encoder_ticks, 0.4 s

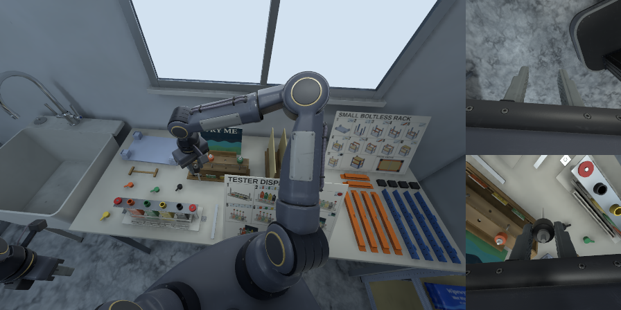R joints 11 44 51 101 -52 73 -137, 434 -63 244, 0 0 -100, -32 95 0, 29. L joints 35 9 1 122 -27 40 -46, 299 400 183, 0 0 -100, -50 -86 0, 40. Torso joints 593. Base. Head -25 52. Camera 41 -31 799, 56 -26 -79, -42 -91 0
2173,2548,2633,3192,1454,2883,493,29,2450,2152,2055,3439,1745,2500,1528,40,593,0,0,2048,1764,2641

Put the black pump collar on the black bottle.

2043,2618,2672,3201,1427,2904,381,19,2450,2152,2055,3439,1746,2500,1528,40,593,0,0,2048,1766,2640
